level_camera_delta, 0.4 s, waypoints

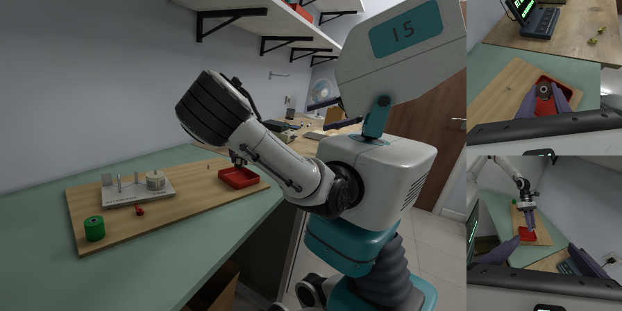R 342 142 861, -94 34 -10, -22 -33 92, 128. L 53 310 769, 12 77 62, 98 0 -19, 36. Base. Camera 402, 3 36 93, 100 -9 0

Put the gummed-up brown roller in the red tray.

L502525492500500500490 B500500500
